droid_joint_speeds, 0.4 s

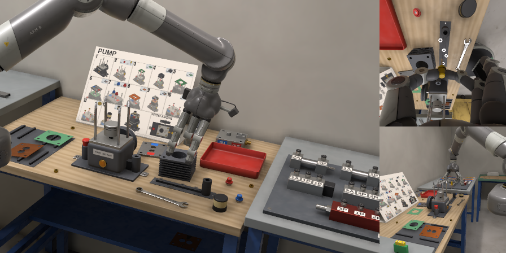R joints 23 50 -28 72 3 88 89, 576 -370 941, -4 19 -98, -98 -19 0, 10, tips 0 -19 157, 30 95 176, 0 14 159, -30 94 176. Torso joints 748. Base. Camera -695 -1052 1596, 81 44 -39, 51 -86 9

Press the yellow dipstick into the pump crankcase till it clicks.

[-0.48, -0.40, -0.03, 0.74, 0.11, -0.41, 0.35, 1.00, 0.000, 0.000, 0.000, 0.000, 0.000, 0.000, 0.000, 0.000, 0.000, 0.000, 0.000, 0.000, 0.000, 0.000, 0.000, 0.000]
